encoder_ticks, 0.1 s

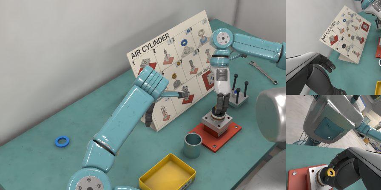R joints 114 24 -85 72 132 -101 -88, 515 -100 127, 0 1 -100, -81 59 0, 20, tips 15 30 124, 24 64 125, 6 65 125. L joints 129 52 -77 113 88 -87 47, 526 191 231, 0 0 -100, -96 27 0, 63, tips 15 -8 125, 21 -86 126, 4 -86 126. Torso joints 152. Base. Camera -159 618 1005, 64 -39 -66, -52 -85 0
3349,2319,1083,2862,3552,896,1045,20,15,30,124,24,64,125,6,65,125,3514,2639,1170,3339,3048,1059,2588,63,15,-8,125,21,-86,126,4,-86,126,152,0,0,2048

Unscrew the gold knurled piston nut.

3357,2360,1073,2912,3557,970,1142,21,16,29,124,23,66,125,6,66,125,3514,2638,1171,3339,3048,1059,2589,64,15,-7,125,21,-86,126,4,-85,125,152,0,0,2048
